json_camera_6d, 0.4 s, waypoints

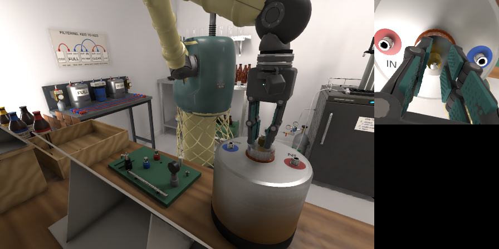R 171 25 388, 1 93 37, -80 -21 56, 23. Camera 1219, -1 -93 -38
{"arm": {"position": [0.171, 0.025, 0.388], "rotation": [-0.599, 0.300, -0.742, -0.801, -0.212, 0.560], "gripper": 0.023}}

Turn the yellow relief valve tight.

{"arm": {"position": [0.172, 0.026, 0.389], "rotation": [0.263, 0.358, -0.896, -0.965, 0.104, -0.241], "gripper": 0.023}}
